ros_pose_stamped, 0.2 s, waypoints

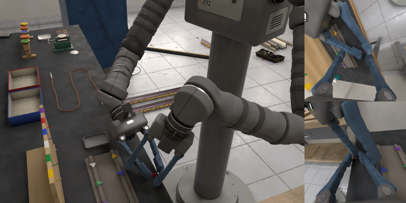R 535 183 22, 11 89 -45, 99 -12 -1, 22. L 561 181 35, 37 -29 -88, -47 76 -45, 70. Camera 875 588 607, -53 -63 -57, -77 64 0
right_pose: {position: {x: 0.5351, y: 0.1831, z: 0.0220}, orientation: {x: -0.638, y: -0.563, z: -0.391, w: 0.350}}
right_gripper: {position: 0.0221}
left_pose: {position: {x: 0.5611, y: 0.1807, z: 0.0350}, orientation: {x: -0.284, y: 0.928, z: -0.198, w: 0.139}}
left_gripper: {position: 0.0697}

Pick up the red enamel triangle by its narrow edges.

right_pose: {position: {x: 0.5360, y: 0.1860, z: 0.0234}, orientation: {x: -0.646, y: -0.567, z: -0.373, w: 0.349}}
left_pose: {position: {x: 0.5612, y: 0.1806, z: 0.0345}, orientation: {x: -0.284, y: 0.928, z: -0.199, w: 0.139}}
